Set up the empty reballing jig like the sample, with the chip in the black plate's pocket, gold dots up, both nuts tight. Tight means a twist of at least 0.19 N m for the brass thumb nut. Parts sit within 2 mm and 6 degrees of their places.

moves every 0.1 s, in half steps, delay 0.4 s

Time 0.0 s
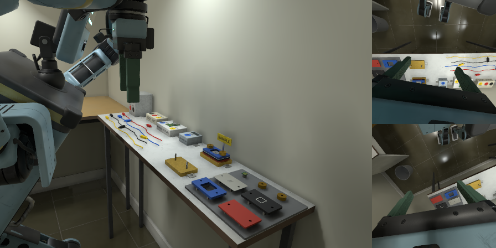C517 R472522371501600500467500594110e436492307 L453531457500600499466501594110e424505522

hold
B503502506
B511508520
B521516538
B528522552
B532525558
B531524556
B525519546
B515512529
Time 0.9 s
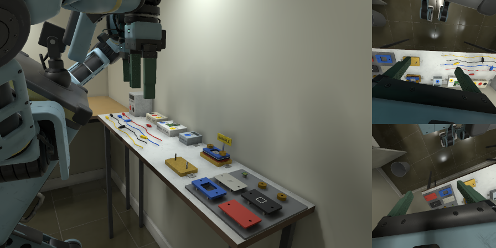C517 R479522384501600500460500592110e445492315 L453530469501600500459500591110e421505529

hold
hold
hold
hold
hold
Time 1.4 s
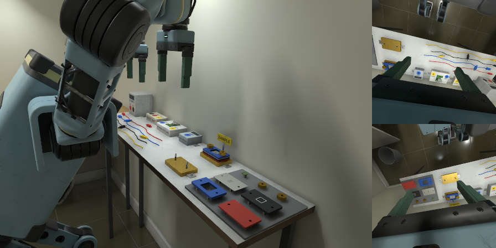C517 R491522418501600499445501584110e470492346 L452531497500600499445501583110e408506552

hold
hold
R507510493500492500500
R520522487500480500492
R539542475500464500500
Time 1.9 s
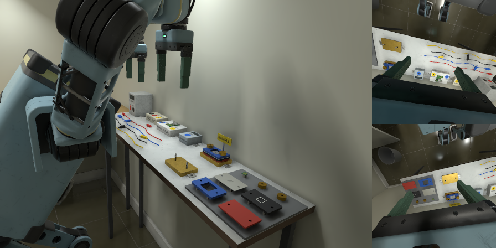C517 R490522416501600500446500584110e470492345 L452531495501600499445501584110e408505551

R554562463500450500487
R565576454500438500500
R570580450500430500492
R572582451500428500500
R573584449501428498493
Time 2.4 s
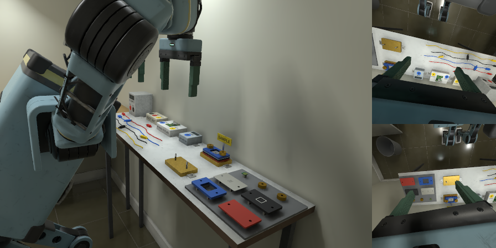C517 R496528412501600500430501571095e474497343 L451531495501600499445501584110e408505551

R573584449499428497500
R573584449498428499492
R573584449498430499500
R572582451499432497495
R562582459499440497500
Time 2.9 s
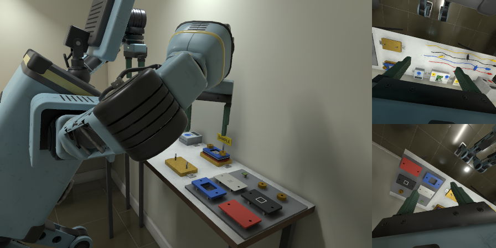C517 R515550398501600501401500514079e486521332 L451531495501600499445501584110e408505551

R547582466498452499500
R530576479500470500500
R514566490501486498500
R504548498499494497500
R500528500
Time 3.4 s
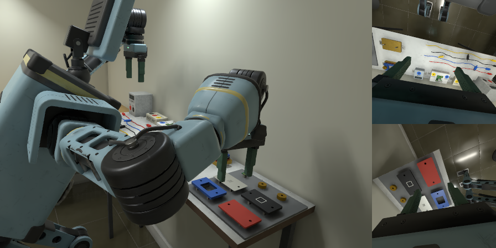C517 R533573386501600501411501455066e488541327 L451531495501600499445501584110e408505551

R500512500500500500500
hold
hold
hold
R502504501
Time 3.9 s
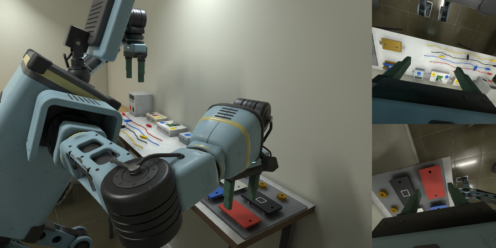C517 R536586383501600500416501445066e487550325 L451531495501600499445501584110e408505551

R504512500
R504524500
R502530501
R500526500
R500516500
hold
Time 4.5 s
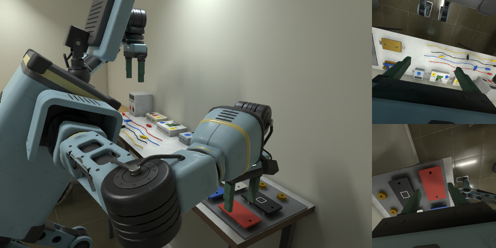C517 R537588383501600500416501445066e487550325 L451531495501600499445501584110e408505551

hold
R500500500499500502485
hold
hold
hold
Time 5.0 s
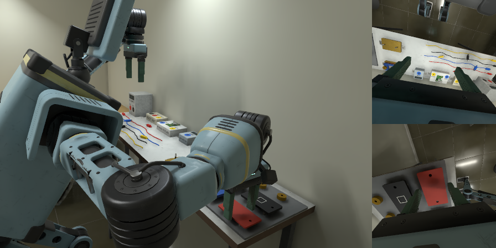C517 R537593383501600501416501445066e487552325 L451531495501600499445501584110e408505551

hold
R500500500500500500496
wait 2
R500488500
R498472503
R491460518
R480456535
R463468562
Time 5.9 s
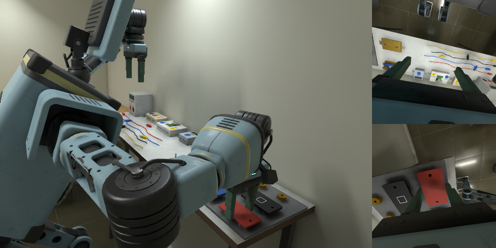C517 R537593383500600500416500445055e487551325 L451531495501600499445501584110e408505551

R450486587501500498500e520436532
R441498600e526430545
R439500604
R439498604
R438498605
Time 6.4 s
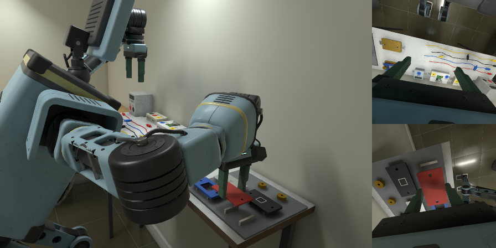C517 R531584394501600500416501445055e489541328 L451531495501600499445501584110e408505551

R440500606
R440500606
R439498604
R440498602
R446502596e520480596
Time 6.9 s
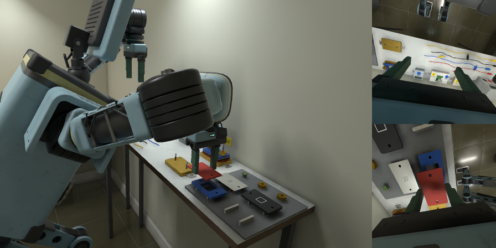C517 R515584422502600499416501446055e497520344 L451531495501600499445501584110e408505551

R454504584e528510579
R469508556e524520551
R485508528503502499500e516516524
R494504510
R498502503
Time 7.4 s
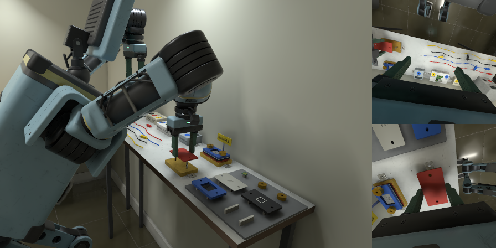C517 R500584448501600499416501445055e502506372 L451531495501600499445501584110e408505551

hold
hold
R504500493
R507502488499498502500
R511506483
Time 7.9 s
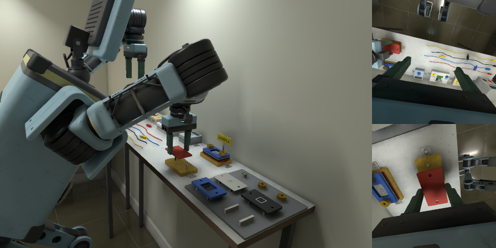C517 R496586454502600501416502446055e506509380 L451531495501600499445501584110e408505551

R513510480
R510510485
R504508493
R501512498
R500518500500498500500
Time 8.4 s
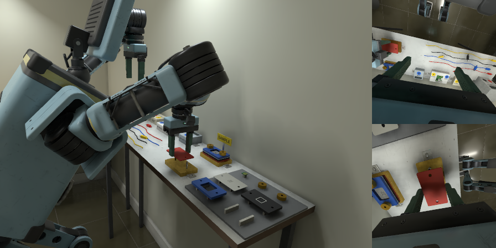C517 R498587451501600500416501445055e506510378 L451531495501600499445501584110e408505551

R500516500
R500512500
hold
R500502500
hold
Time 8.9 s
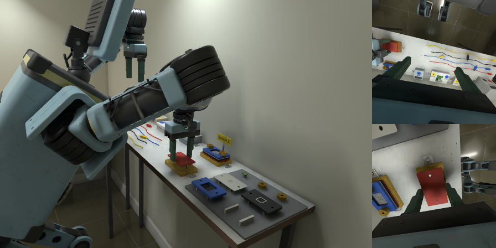C517 R499590450501600500417501445055e507512376 L451531495501600499445501584110e408505551

hold
R500502500
R500506500
R500510500
R500514500500502500500
R500512500
R500508500
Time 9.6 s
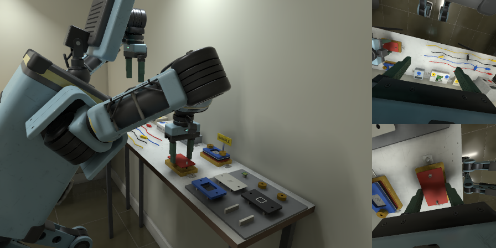C517 R499592450501600500417501445055e507513376 L451531495501600499445501584110e408505551

hold
hold
hold
R500500500500500500511
hold
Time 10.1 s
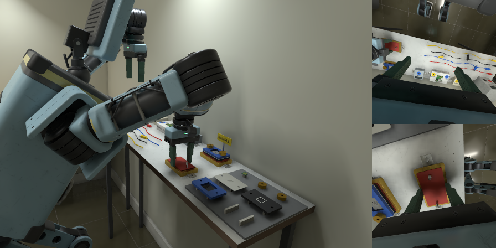C517 R499595450501600500416501445055e508514377 L451531495501600499445501584110e408505551

hold
hold
R500490500
R500476500
R503460499
R504446498
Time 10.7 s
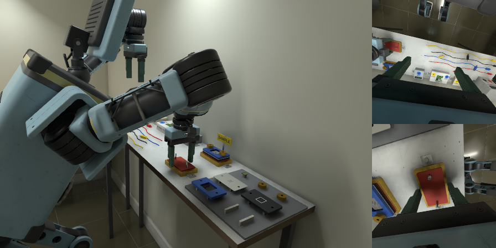C517 R499595450501600500416501445066e508514377 L451531495501600499445501584110e408505551

R515450484
R536472466
R559490445
R577498428e498542425
R585502419e494548420
